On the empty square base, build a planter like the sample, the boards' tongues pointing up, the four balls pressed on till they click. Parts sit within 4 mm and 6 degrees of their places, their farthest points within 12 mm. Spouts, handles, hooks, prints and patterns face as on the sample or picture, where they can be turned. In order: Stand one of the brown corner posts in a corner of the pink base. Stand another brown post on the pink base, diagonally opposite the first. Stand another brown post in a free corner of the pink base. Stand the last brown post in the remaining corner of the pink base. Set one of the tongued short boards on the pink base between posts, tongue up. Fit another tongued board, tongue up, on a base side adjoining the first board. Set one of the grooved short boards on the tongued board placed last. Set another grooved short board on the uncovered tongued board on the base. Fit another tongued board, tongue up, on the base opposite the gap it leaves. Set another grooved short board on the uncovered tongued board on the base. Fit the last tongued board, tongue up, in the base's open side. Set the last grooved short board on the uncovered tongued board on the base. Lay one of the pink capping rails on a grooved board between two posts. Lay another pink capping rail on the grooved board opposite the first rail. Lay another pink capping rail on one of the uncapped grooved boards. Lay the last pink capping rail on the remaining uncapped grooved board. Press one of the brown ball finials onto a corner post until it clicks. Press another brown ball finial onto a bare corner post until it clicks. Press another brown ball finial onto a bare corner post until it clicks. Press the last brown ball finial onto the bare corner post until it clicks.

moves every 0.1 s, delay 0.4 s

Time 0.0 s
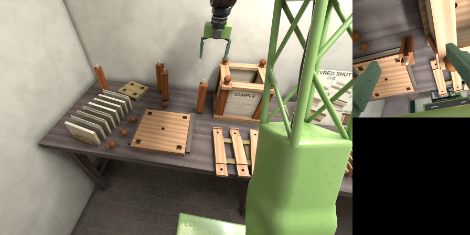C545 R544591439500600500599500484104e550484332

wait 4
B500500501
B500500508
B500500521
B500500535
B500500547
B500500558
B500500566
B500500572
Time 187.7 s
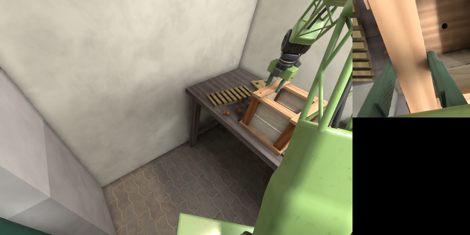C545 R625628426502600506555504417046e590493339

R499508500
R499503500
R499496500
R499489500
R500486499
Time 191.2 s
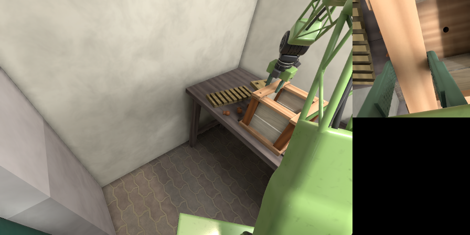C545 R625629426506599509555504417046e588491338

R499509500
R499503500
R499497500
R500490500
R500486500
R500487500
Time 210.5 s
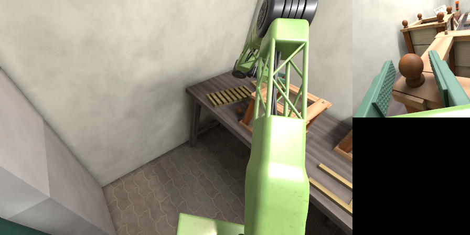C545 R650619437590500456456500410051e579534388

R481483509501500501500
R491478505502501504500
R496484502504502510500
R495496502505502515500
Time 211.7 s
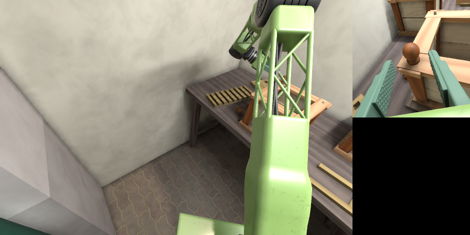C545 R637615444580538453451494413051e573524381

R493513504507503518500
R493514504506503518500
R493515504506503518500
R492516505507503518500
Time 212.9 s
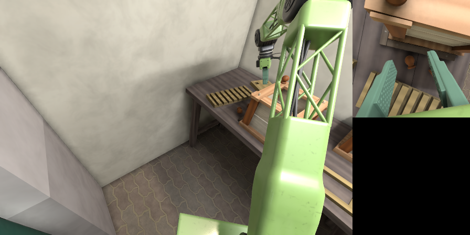C545 R628635449519592466451479415048e588520374

R496550501504502510500
R497546502502501506500
R499533500
R499520500
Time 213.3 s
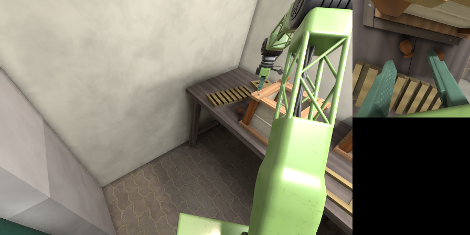C545 R625653451495597474453475415048e596525376

R500509500
R500503500
hold
hold
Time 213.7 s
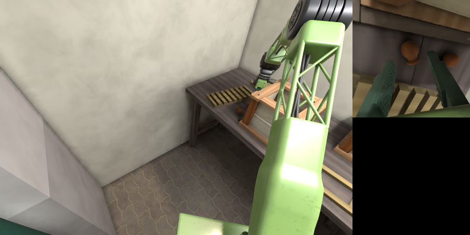C545 R623670451488596477454474415048e601534382

R499505499
R499511497500501500500
R498519495
R497524494
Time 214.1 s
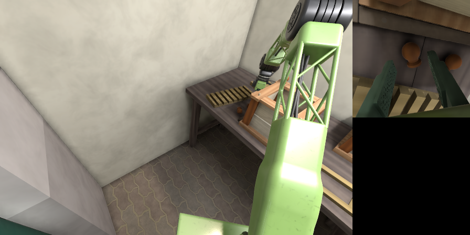C545 R623671451488597477454474415048e601535383

R497521495
R498514497
R499507498
hold
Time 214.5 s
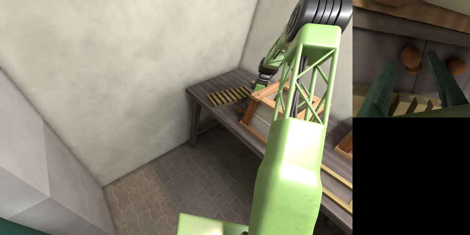C545 R623677450488597477453474415048e602537384

hold
R500500500500500500471
R500500500
hold
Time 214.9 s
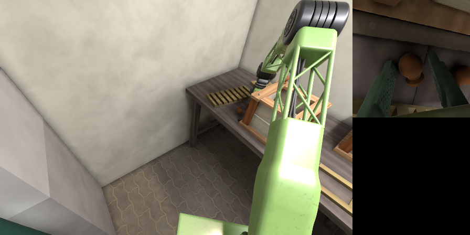C545 R622682448488597477453474415048e602540386

hold
hold
hold
hold
hold
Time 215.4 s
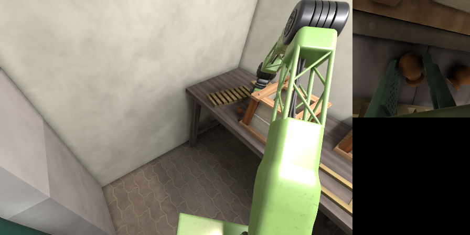C545 R622682448488597477453474415032e602540386

R500494500
R500486500
R500473500
R500463500
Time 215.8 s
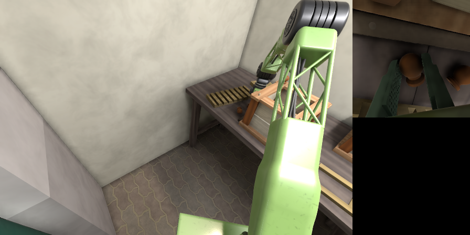C545 R622682448488597477453474415031e602540386

R500453499500500499500
R500448498499499498500
R499447497499499497500
R499448496499499496500
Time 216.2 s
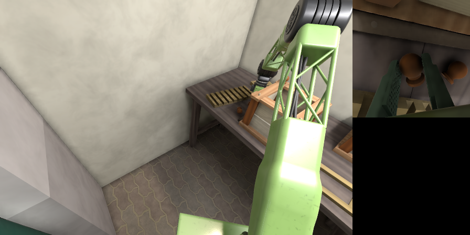C545 R622676448488597477453474415031e601536383

R499448494498498495500
R498448493498498493500
R497449491497497490500
R496450488496496487500
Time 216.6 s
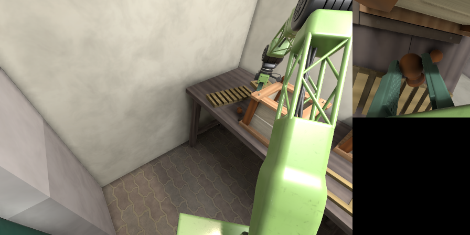C545 R622655448491597477453475415031e597524375

R496457487496496485500
R496464486496496483500
R497473485495495482500
R496480484495495483500
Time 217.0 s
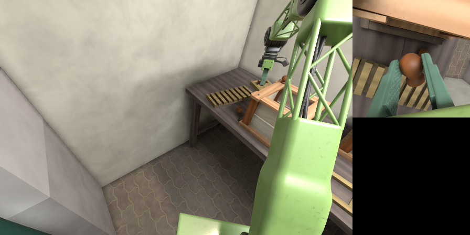C545 R621632445502597474454478414031e590513366

R496485484495496483500
R495488485496495482500
R495492486496495482500
R495494485496495483500
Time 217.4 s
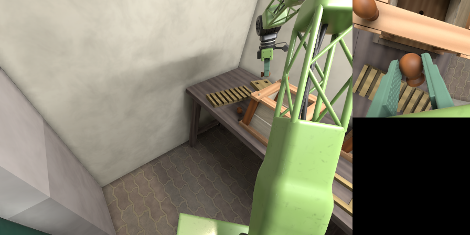C545 R620616438526592470455484412031e580504358

R495497485495495483500
R494498485495496482500
R494499486496496482500
R494499486496495483500
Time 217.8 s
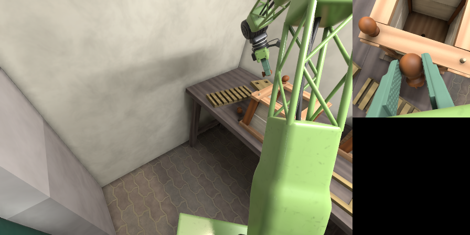C545 R618610432551580467458490410031e570500355

R494499486495495483500
R493499486495495483500
R493499486495496482500
R493499486496496482500
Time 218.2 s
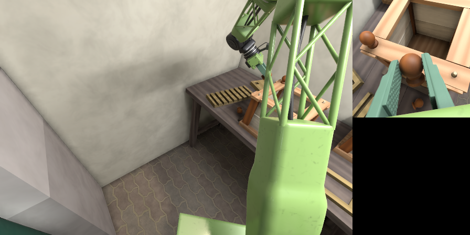C545 R616609425572561467462495408031e563499355

R493501487496495483500
R492501486496495483500
R491503486496496482500
R491506488496496483500
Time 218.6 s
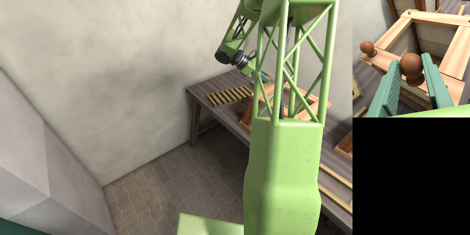C545 R613609419587539470468498405031e556501358

R493508491497497488500
R497508494498499493500
R499506497
hold
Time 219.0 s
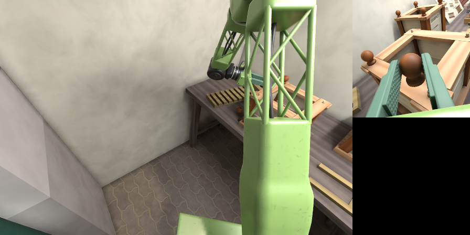C545 R610609413596513476475500403031e551506364

hold
hold
R500504501
R499507500500501500500
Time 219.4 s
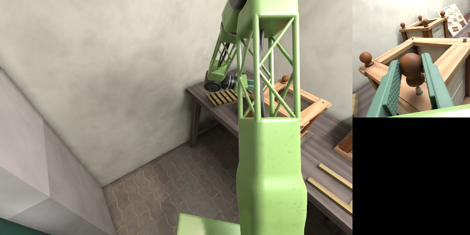C545 R608613410598500478478500402031e548511369

R499509500
R499509500
R500510500
R500509500
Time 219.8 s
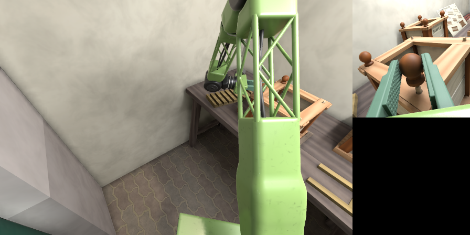C545 R608613411598500478478500402031e548511370

R500505500
hold
hold
R500503500
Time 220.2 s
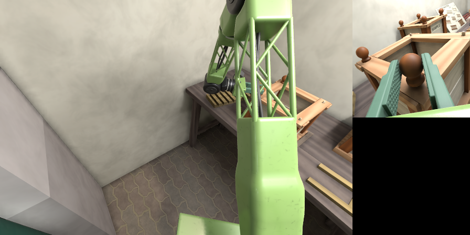C545 R607617410597500477477500403031e548514373

R500505501
R500507501
R500508500
hold
hold
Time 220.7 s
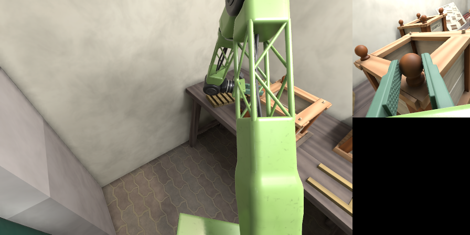C545 R607618411597499477477500403031e548515374

hold
R500505501
R500502501500501502520
hold
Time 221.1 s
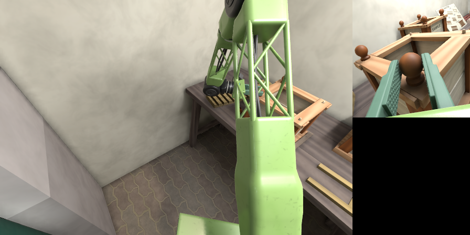C545 R607619411597498477477500403031e548516375

hold
hold
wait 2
R493499501
R486499503
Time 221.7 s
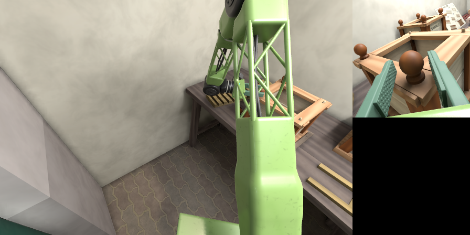C545 R607619411597499477477500403051e548516374

R478496505
R475489506
R481472505
R490457503
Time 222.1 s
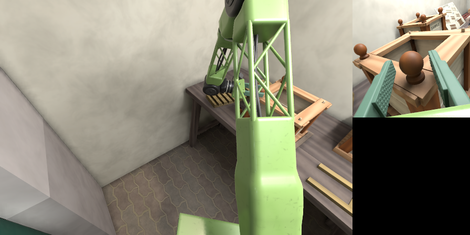C545 R606619411597500476476500403051e547516374

R498450500500499501500
R499449501
R501449501499499501500
R501452503498498502500
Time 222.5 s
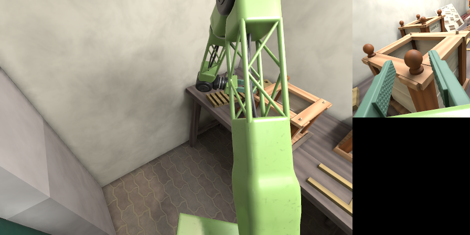C545 R597613413597500477477500403051e542513370

R502456503497497503500
R502460504496496504500
R502466505495494506500
R502471506494493507500
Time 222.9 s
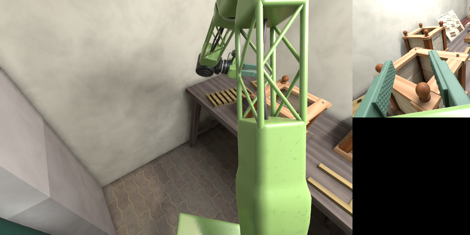C545 R596591414597501478478499403051e543500356

R503480508493491509500
R503490510492490511500
R503500509491489512500
R503510510490489512500
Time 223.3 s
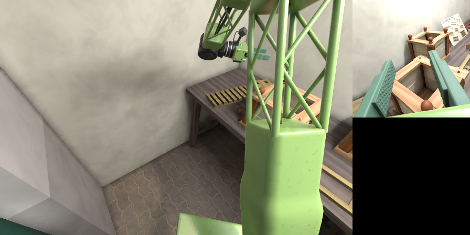C545 R597574415598507483484492402051e544490342

R503518510490489512500
R503522510491489512500
R502526510491489513500
R501531510490489513500
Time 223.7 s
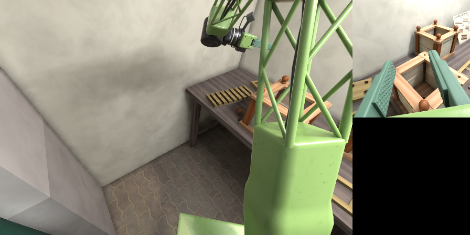C545 R598569419598521496500479402051e546484331

R501534510490489513500
R502537509491489513500
R502539508491489513500
R500541508490488513500
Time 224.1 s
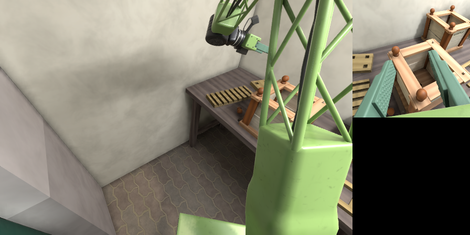C545 R599578423592538507520466408051e548482328

R500542509490488513500
R500544508491489513500
R501545508491489513500
R500544507490489513500
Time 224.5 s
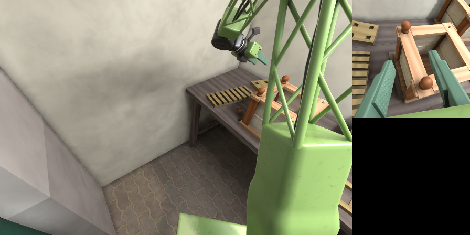C545 R600594427582556514542459419051e551483330

R500543507490489513500
R500544507490489513500
R500544506490489513500
R499545507490489513500
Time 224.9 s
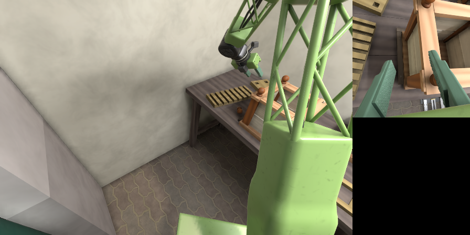C545 R600613431567572517562458434051e556487337

R499545506491489513500
R500544506491489513500
R500545505490488513500
R500546505490488513500
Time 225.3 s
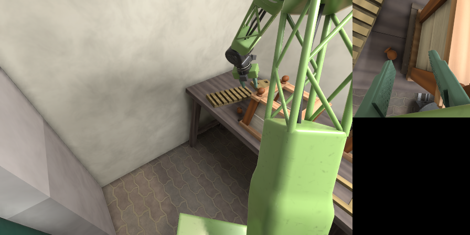C545 R600632434549586514579463452051e562493346

R499545505491490512500
R499541504492491511500
R499531503495493507500
R501520501497496504500
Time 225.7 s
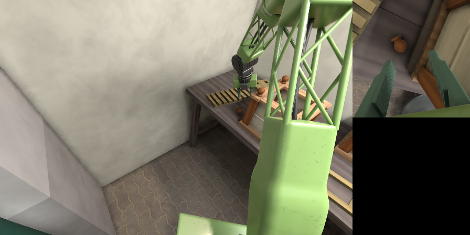C545 R600651436530595507592473471051e570502358

R500509500
hold
hold
hold
